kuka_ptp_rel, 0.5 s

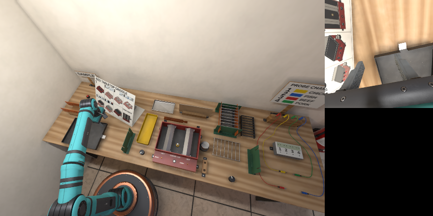R joints -27 -8 104 0 84 -71, 514 232 996, 0 -1 -100, -99 -14 0, 67. Base. Camera 240 -417 1957, 46 24 -86, 35 -94 -7

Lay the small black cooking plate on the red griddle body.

PTP_REL {A1 -4.88, A2 2.27, A3 0.59, A4 0.00, A5 -2.88, A6 4.88}
